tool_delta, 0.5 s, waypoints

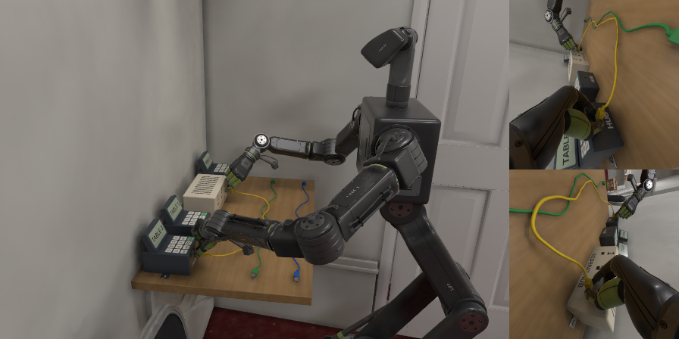R -96 703 1617, -65 76 6, -11 -2 -99, 1, tips 20 36 123, 15 62 125, 6 44 66, -10 40 59, -21 40 53. L -160 703 1148, -57 81 17, -17 8 -98, 2, tips 19 -36 124, 15 -63 126, 7 -43 67, -10 -41 60, -21 -40 54. Base. Camera 757, 0 36 93, 100 -1 0

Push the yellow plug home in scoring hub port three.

R498500501500500500502t501498500i500503500m500500500r500501499l500500500 L499500501500500500502t501502500i500498500m500500500r500501499l500500499 B500500500
